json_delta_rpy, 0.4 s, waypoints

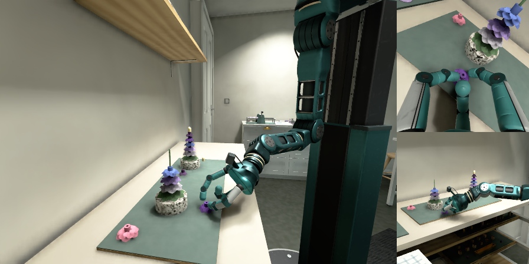R 498 134 866, 79 -5 -61, -13 -99 -9, 23, tips 0 -16 144, 18 11 153, 19 -11 99. Camera 628 578 1149, -22 -96 -18, -97 22 -1

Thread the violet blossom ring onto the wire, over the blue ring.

{"arm": {"position": {"x": 0.2, "y": -0.2, "z": -0.4}, "grip": 0.16, "thumb": {"thumb_x": 0.0, "thumb_y": 0.3, "thumb_z": 0.0}, "index": {"index_x": 0.2, "index_y": -0.2, "index_z": 0.0}, "middle": {"middle_x": 0.1, "middle_y": 0.0, "middle_z": 0.3}}}
